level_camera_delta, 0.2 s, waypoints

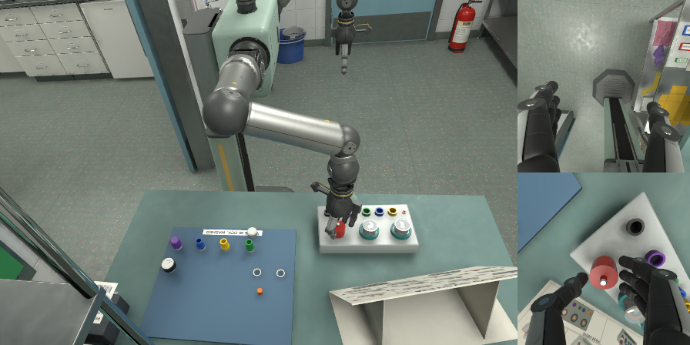R 133 855 594, -1 100 -5, 62 4 79, 46, tips 0 -33 145, 23 31 147, 0 31 147, -23 31 146. L 255 710 1288, 0 100 0, -14 0 -99, 126, tips 0 76 145, 23 -74 147, 0 -74 147, -23 -74 147. Base. Camera 945, -9 71 70, 99 12 0

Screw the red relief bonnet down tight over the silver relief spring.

R499500500501480501488t500507500i500492500m500493500r500493500 L500500500500500500500 B500500500
